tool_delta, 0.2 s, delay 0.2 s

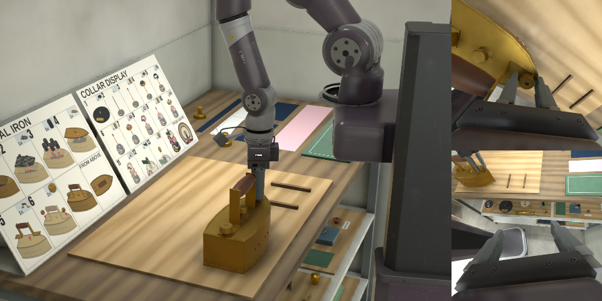R 570 555 1671, -68 73 9, 14 1 99, 94. L 78 707 1507, 0 100 0, 2 0 100, 36. Base. Camera 818, 0 37 93, 100 -1 0

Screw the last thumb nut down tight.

R500500500500500500500 L500500500500500409498 B500500500
